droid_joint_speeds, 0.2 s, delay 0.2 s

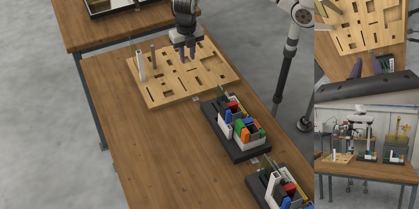R joints 67 104 -79 106 107 -96 -41, 696 -91 170, 0 1 -100, -99 12 0, 27. Torso joints 628. Base. Camera 1192 811 1071, -25 -62 -74, -89 45 -8

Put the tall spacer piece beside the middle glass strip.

[0.08, 0.00, -0.08, -0.55, -0.09, -0.06, -0.64, 0.76, 0.001, 0.000, 0.000, 0.00]
